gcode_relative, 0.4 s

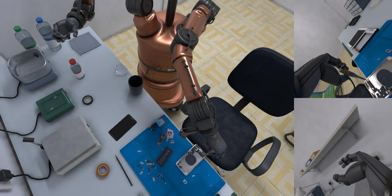R 464 -350 383, 79 60 15, 58 -80 12, 29, tips 13 18 105, 20 60 105, 5 60 105, -9 34 55. L 721 216 121, 8 18 -98, -68 -71 -19, 5, tips 7 -30 102, 18 -47 105, 5 -49 106, -8 -26 62. Camera 874 -42 793, -47 -3 -88, -13 99 3

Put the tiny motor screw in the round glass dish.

T1 G91 G1 X0.0 Y0.0 Z0.0 A0.0 B0.0 C0.0 S29.7
T2 G91 G1 X-1.7 Y0.5 Z-2.0 A-0.2 B0.4 C-31.0 S0.0
